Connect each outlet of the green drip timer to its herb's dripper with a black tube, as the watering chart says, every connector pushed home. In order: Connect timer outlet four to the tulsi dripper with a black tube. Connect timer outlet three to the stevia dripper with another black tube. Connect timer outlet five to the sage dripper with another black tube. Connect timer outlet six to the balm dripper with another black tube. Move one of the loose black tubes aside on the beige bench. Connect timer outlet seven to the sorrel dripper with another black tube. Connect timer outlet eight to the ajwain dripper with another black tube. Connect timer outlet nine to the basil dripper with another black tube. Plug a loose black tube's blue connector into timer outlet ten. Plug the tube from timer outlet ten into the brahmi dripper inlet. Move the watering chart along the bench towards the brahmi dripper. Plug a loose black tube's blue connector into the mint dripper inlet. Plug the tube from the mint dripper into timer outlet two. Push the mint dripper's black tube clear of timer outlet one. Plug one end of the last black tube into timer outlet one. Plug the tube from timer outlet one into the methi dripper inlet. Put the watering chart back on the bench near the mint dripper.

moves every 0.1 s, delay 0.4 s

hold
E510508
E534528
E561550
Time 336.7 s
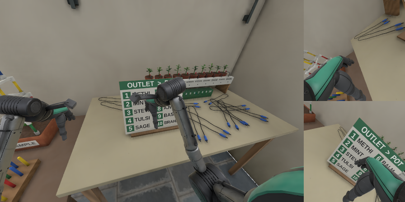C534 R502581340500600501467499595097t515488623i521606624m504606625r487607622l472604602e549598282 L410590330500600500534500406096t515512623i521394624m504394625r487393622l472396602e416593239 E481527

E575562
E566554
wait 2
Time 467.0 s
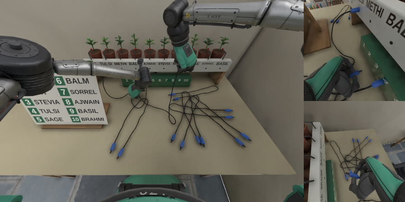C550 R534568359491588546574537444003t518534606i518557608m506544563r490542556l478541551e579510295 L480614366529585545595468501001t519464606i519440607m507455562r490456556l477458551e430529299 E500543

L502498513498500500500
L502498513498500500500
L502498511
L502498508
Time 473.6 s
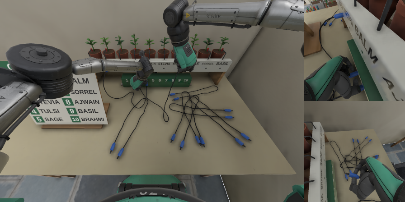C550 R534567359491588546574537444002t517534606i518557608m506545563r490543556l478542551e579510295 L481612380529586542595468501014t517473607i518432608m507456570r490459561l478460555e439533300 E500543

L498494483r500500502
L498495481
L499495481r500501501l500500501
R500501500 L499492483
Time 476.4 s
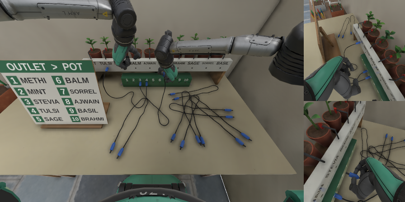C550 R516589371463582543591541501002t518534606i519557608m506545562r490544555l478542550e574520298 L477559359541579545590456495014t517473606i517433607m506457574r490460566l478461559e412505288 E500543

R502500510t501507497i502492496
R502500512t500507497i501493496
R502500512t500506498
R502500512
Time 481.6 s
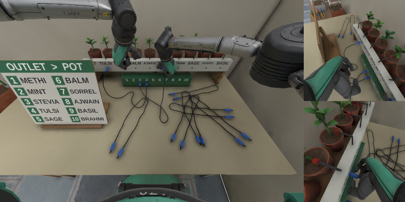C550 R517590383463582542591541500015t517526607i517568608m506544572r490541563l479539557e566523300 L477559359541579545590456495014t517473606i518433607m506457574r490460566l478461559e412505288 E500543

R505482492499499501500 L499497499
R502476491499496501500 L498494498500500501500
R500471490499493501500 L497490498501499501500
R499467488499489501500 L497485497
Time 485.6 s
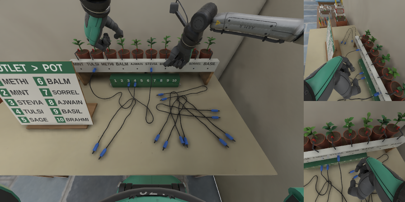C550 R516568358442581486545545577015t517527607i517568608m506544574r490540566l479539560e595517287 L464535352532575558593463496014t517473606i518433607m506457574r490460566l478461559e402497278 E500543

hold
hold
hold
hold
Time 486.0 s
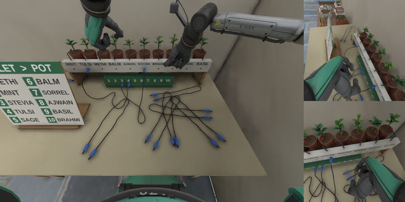C550 R516568358442581486545545577015t517527607i517568608m506544574r490540566l479539560e596517287 L464535352532575558593463496014t517473606i517433607m506457574r490460566l478461559e402497278 E500543

hold
hold
hold
hold
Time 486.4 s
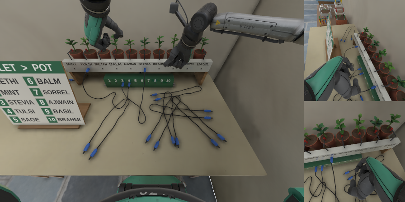C550 R516568358443581486545545577015t517527607i517568608m506544574r490540566l479539560e596517287 L464535352532575558593463496014t517473606i518433607m506457574r490460566l478461559e402497278 E500543

R500506502500498501500
R499513504501494501500
R499520506503490501500 L498500500
R499522507505486501500 L498499500501500501500
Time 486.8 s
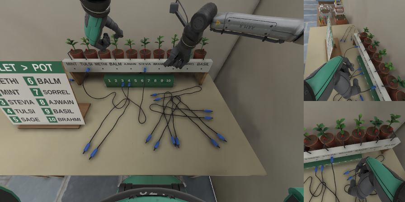C550 R516568358443581486545545577015t517527607i517568608m506544574r490540566l479539560e597517287 L464535352533575558593463496014t517473606i518433607m506457574r490460566l478461559e403497278 E500543

R499520505507484501500 L498499499
R499516503508484502500 L499499499501499501500
R499514502509484502500 L498499499501499500500
R499513501509484502500 L499499499501500500500
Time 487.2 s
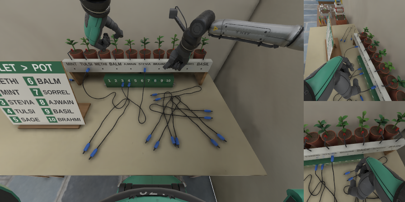C550 R516572359443580482538544581015t517527607i517568608m506544574r490540566l479539560e596520288 L464535352533575558593463496014t517473606i518433607m506457574r490460566l478461559e403497278 E500543

R499513500510485502500 L499500500501500501500
R500514499510485503500 L499500500501499501500
R500517498510485503500 L499500499
R500520498510485504500 L499499499501500500500
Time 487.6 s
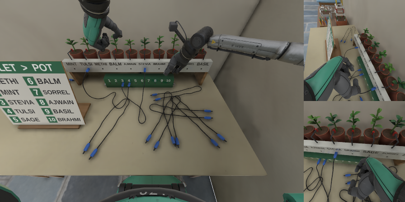C550 R516580361446581477516536592015t517527607i517568608m506544574r490540566l479539560e598526288 L463535352531574559593464496014t517473606i518433607m506457574r490460566l478461559e402497278 E500543

R500525498511486505500 L498499500502500501500
R500531497511487505500e504519495 L498499500
R500538496511489505500e503523494
R501541496510491504500 L499500499
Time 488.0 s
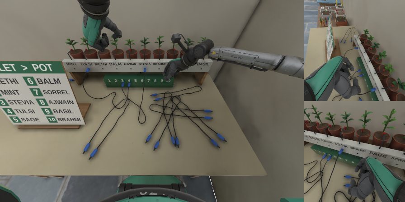C550 R515587360449582476492523597015t517527607i517568608m506544574r490540566l479539560e600531286 L463535352530574560593465496014t517473606i518433607m506457574r490460566l478461559e402497278 E500543

R502535497507494503500 L499500499
R501523498504497502500
R501511499 L499499500
R500503499
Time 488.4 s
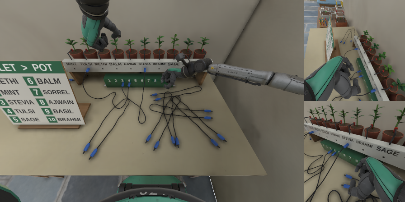C550 R515600359448582478472508596015t517527607i517568608m506544574r490540566l479539560e602540284 L462535352530573562594466496014t517473606i518433607m506457574r490460566l478461559e402497277 E500543

hold
hold
R493509494
R487517488500499500500
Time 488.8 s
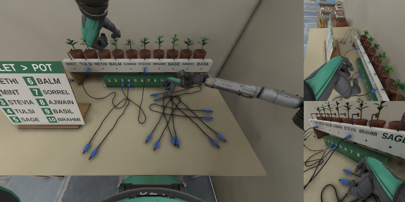C550 R515610358446582480466500594015t517527607i517568608m506544574r490540566l479539560e602548282 L462535352530573562594466496014t517473606i518433607m506457574r490460566l478461559e401497277 E500543

R484521484
R485520486501499500500
R491515490 L500500499501500500500
R498510493
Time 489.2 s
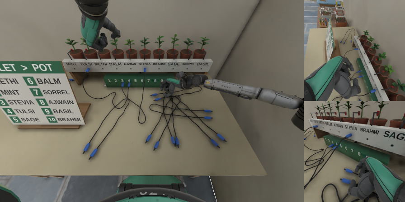C550 R514613356446582480466501594015t517527607i517568608m506544574r490540566l479539560e601548282 L462535352530573562594466496014t517473606i517433607m506457574r490460566l478461559e401497277 E500543

R502506495
R502506495 L500499500
R502505496
R502505496
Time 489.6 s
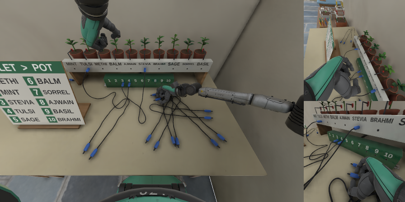C550 R509620351446582480464500593015t517527607i517568608m506544574r490540566l479539560e600551283 L462535352530573562594466496014t517473606i518433607m506457574r490460566l478461559e401497277 E500543

R502505496t500499500
R501506497
Rl500499500
Rr500500501
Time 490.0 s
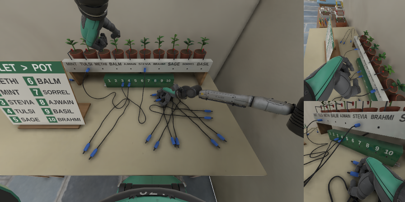C550 R510622350446582480464499593014t517527607i517568608m506544574r490540566l479539560e600551282 L462535352530573562594466495014t517473606i518433607m506457574r490460566l478461559e401498277 E500543

Rt499498500
hold
Rt499497500
hold
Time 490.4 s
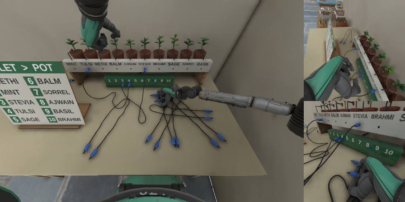C550 R510623350447582481464499593014t518527606i517568608m506544574r490540566l479539560e601551282 L462535352530572562594466495014t517473606i518433607m506457574r490460566l478461559e401498277 E500543

hold
hold
Rt499497501l500501500
Rt500502501i501495500
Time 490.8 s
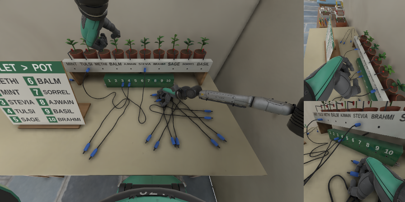C550 R510623350447582481464499593014t517527606i517568608m506544574r490540566l479539560e601551282 L462535352530572562594466495014t517473606i518433607m506457574r490460566l478461559e401498277 E500543

hold
Rt500503500i501495500
Rt500503500i501495500
Rt499503500i500495500
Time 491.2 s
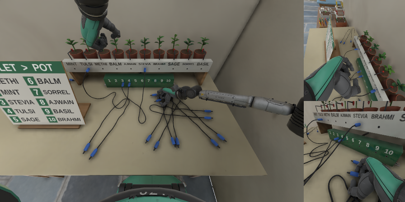C550 R510623350447583481464499593014t517527606i517568608m506544574r490540566l479539560e601551282 L462535352530572562594466495014t517473606i518433607m506457574r490460566l478461559e401498277 E500543

Rt499504500i500495500
Rt499504500i500495500
Rt499504499i500499499
Rt500504497i501495497r500500499
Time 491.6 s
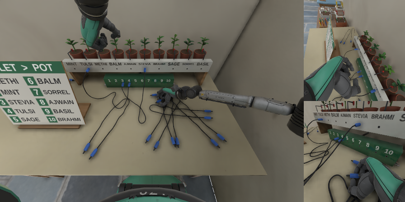C550 R510623350447583481464499593009t518529607i518561608m506544574r490540566l479540560e601551282 L462535352530572562594466495014t517473606i518433607m506457574r490460566l478461559e401498277 E500543

Rt501513493i503487492m500500498r500500497l500500498
Rt502520488i504480487m500500497
Rt502522487i505479485m500500497r500500497l501500497
Rt502522487i505479485m500500497r500500497
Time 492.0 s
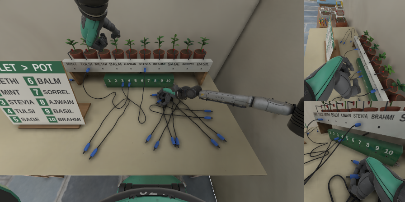C550 R510623350447583481464499593005t518532607i518558608m506544574r490540566l479540560e601551282 L462535352530572562594466495014t517473606i518433607m506457574r490460566l478461559e401498277 E500543

Ri505478485m500500497l501501498
Rt502522486m500500497r500500497l500500498
Rt502523486i505478484m500500497l500500498
Rt502523485i505477483m500500497r500501497l500500498
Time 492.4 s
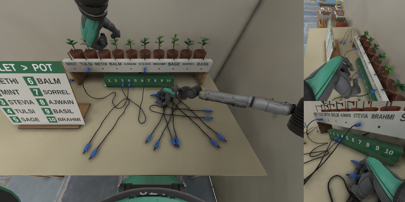C550 R510623350447583481464499593002t519534606i519557608m507544571r490540563l479540557e601551282 L462535352530573562594466495014t517473606i518433607m506457574r490460566l478461559e401498277 E500543

hold
Rm500500497r500501497l500501498
hold
R501502498
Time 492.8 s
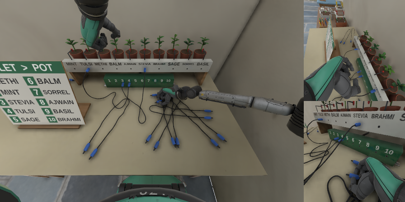C550 R510623349447582480464499593002t519534607i518557609m507544567r490540560l479540555e601552282 L462535352530572562594466495014t517473606i518433607m506457574r490460566l478461559e401498277 E500543

R501500498m500501499r500501498l500501498
R500495499
R500488499
R500479501t501520487i504480486m500501499r500501499
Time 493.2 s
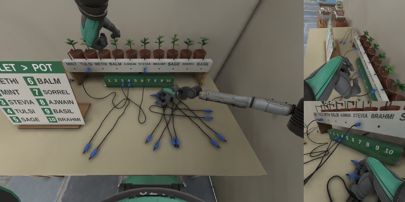C550 R510623349447582480464499593002t519534607i519556609m507544564r490542557l478541553e601552282 L462535352530572562594466495014t517473606i518433607m506457574r490460566l478461559e401498277 E500543

R502474504499500500500t500516491i503484490m500501498l500501499
R503469507t500512494i502487493e504485501
R504465509e504484501 L499500500
R504463509500499501500i502487492m500500501l500499500e504486500
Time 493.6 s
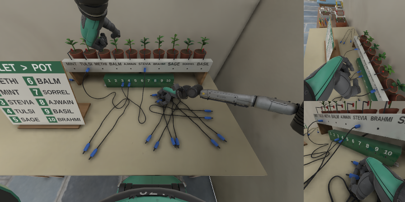C550 R510620349447582480464499593002t519534607i519556609m507545563r490542556l478542551e601550281 L462535352530573562594466495014t517473606i518433607m506457574r490460566l478461559e401497277 E500543

R504462508 L499500499
R504462508499500501500 L499500499500499501500
R504462508 L499499499501499501500
R505462508500500501500
